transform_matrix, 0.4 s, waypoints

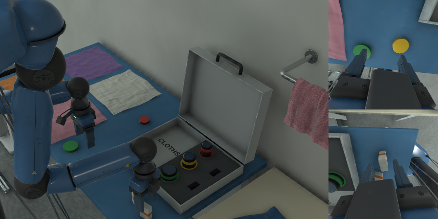R 307 -290 73, 0 -1 -100, -96 -27 0, 46. L 295 89 79, 0 0 -100, 0 -100 0, 76. Base. Camera -222 -1116 1198, 47 64 -61, 81 -59 0
right matrix: 0.266 -0.964 -0.002 0.307 -0.964 -0.266 -0.006 -0.290 0.005 0.004 -1.000 0.073; gripper: 0.046
left matrix: 1.000 0.000 0.000 0.295 0.000 -1.000 0.000 0.089 0.000 0.000 -1.000 0.079; gripper: 0.076
base: 0.000 0.000 0.000

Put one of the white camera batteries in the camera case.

right matrix: 0.266 -0.964 -0.002 0.307 -0.964 -0.266 -0.006 -0.291 0.005 0.003 -1.000 0.049
left matrix: 1.000 0.000 0.000 0.261 0.000 -1.000 0.005 0.153 0.000 -0.005 -1.000 0.072
